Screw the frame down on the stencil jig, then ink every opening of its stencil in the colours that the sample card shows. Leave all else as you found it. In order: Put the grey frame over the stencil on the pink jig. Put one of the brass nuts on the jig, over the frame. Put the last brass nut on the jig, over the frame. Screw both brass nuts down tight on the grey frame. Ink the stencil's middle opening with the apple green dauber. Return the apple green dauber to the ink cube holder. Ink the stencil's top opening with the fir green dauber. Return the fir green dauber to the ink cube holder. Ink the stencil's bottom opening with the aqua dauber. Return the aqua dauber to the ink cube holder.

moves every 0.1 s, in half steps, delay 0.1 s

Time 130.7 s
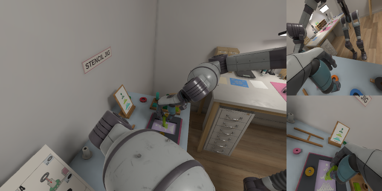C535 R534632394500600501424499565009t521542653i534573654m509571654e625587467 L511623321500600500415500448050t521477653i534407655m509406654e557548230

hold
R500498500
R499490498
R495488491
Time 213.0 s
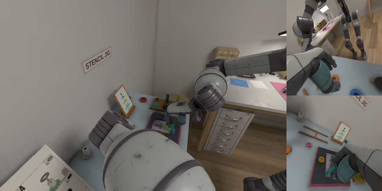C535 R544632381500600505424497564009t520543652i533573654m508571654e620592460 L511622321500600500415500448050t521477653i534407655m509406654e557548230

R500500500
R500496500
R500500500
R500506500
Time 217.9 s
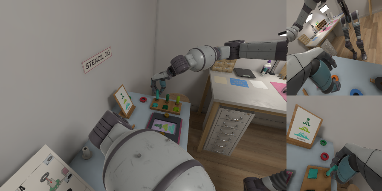C535 R529628454500600505424497564009t520543652i533573654m508571654e653569487 L511622321500600500415500448050t521477653i534407655m509406654e557548230

R500508500
R500508500
R500508500
R500508500
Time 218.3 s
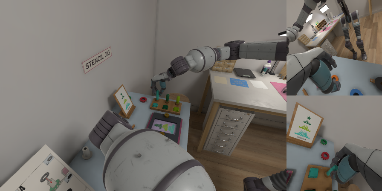C535 R530630454500600505423497564009t520543652i533573654m508571654e653570487 L511622321500600500415500448050t521477653i534407655m509406654e557548230

R500506500
hold
hold
R500506500
R500512500
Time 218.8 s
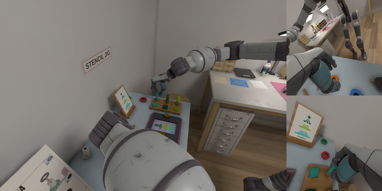C535 R529631454500600505424497564009t520543652i533573654m508571654e653570486 L511622321500600500415500448050t521477653i534407655m509406654e557548230

R500514500
R500510500
R500506500
hold
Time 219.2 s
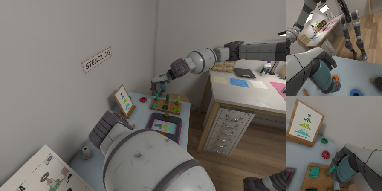C535 R529633454500600505424497564009t520543652i533573654m508571654e653571486 L511622321500600500415500448050t521477653i534407655m509406654e557548230

hold
Rt502515495i498487495m500496498
Rt501505499i499496499m500499500
Rt500499500i500501500m500501500
hold
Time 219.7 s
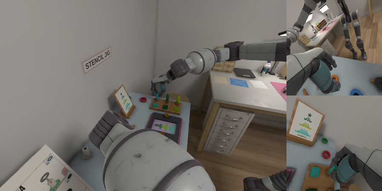C535 R529634454500600505424497564010t520542652i533573654m508571654e653571486 L511622321500600500415500448050t521477653i534407655m509406654e557548230

Ri500501500m500501500
Rt500500499m500501500
Rt500498500i500503500m500503500
Rt500493500i500507500m500510500
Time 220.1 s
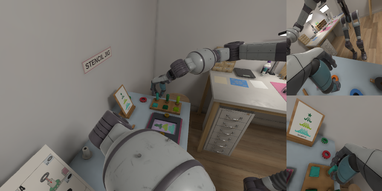C535 R529634454500600505424497564013t520540652i534575654m508573654e653571486 L511622321500600500415500448050t521477653i534407655m509406654e557548230

Rt501489501i500512500m500514500
Rt501488500i500512500m501514500
Rt501491500
Rt500495500
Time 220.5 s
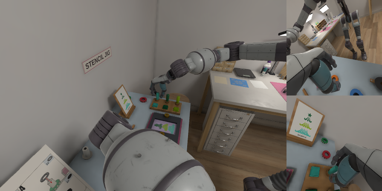C535 R529634454500600505424497564036t521530653i534587654m508587654e653571486 L511622321500600500415500448050t521477653i534407655m509406654e557548230

hold
hold
hold
hold
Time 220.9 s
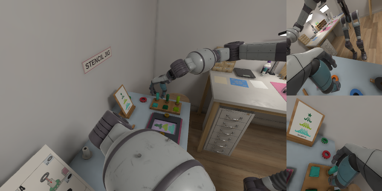C535 R529634454500600505424497564045t521525653i534590654m509590654e653571486 L511622321500600500415500448050t521477653i534407655m509406654e557548230

R500494500
R500470500497502499500
R500440500496502500500
R503418498494500501500e504466511
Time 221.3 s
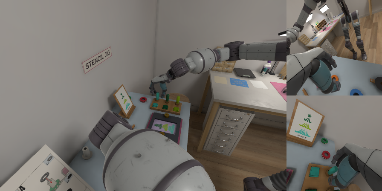C535 R529632454500600504424498565045t521525653i534590654m509590654e653571486 L511623321500600500415500448050t521477653i534407655m509406654e557548230

R509410492493500499500e505462513
R525410479e509466511
R539418467e513472511
R540436466e515476510
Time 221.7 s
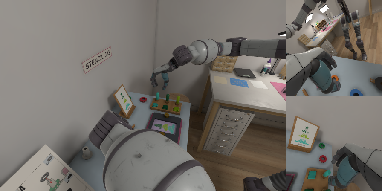C535 R532614452500600500424500565045t521525653i534590654m509590654e655564489 L511622321500600500415500448050t521477653i534407655m509406654e557548230

R534456472
R518474483
hold
R500502500
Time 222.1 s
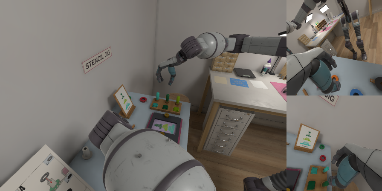C535 R539604446500600501424500565045t521525653i534590654m509590654e657560490 L511622321500600500415500448050t521477653i534407655m509406654e557548230

R498500501
hold
hold
hold
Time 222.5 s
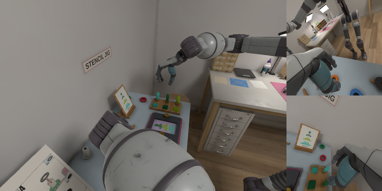C535 R539604446500600500424500565045t521525653i534590654m509590654e657560490 L511622321500600500415500448050t521477653i534407655m509406654e557548230

hold
hold
hold
hold
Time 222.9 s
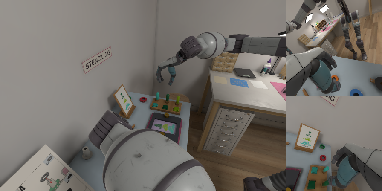C535 R539604446501600500424500565045t521525653i534590654m509590654e656560490 L511622321500600500415500448050t521477653i534407655m509406654e557548230

hold
hold
hold
hold
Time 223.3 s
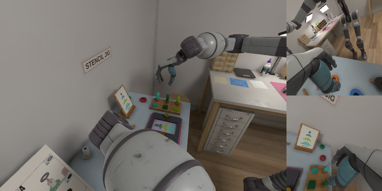C535 R539604446501600500424500565045t521525653i534590654m509590654e656560490 L511622321500600500415500448050t521477653i534407655m509406654e557548230

done
